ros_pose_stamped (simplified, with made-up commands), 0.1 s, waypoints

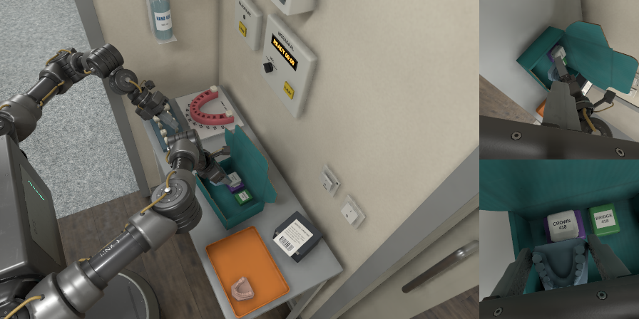R 659 77 104, 52 5 -85, 10 -100 0, 71. L 552 238 250, 54 -47 -69, 52 -46 72, 0. Base. Camera 354 -543 1122, 31 51 -80, 89 -45 5
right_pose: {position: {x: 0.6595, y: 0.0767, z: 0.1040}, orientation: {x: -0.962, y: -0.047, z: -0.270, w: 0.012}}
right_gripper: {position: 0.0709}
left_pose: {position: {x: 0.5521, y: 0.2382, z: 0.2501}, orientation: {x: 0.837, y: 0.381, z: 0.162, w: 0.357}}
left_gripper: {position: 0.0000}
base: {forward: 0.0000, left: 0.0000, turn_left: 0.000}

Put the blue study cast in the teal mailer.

right_pose: {position: {x: 0.6596, y: 0.0767, z: 0.0463}, orientation: {x: -0.961, y: -0.041, z: -0.274, w: 0.011}}
right_gripper: {position: 0.0629}
left_pose: {position: {x: 0.5518, y: 0.2393, z: 0.2505}, orientation: {x: 0.837, y: 0.381, z: 0.162, w: 0.357}}
base: {forward: 0.0001, left: 0.0000, turn_left: 0.000}
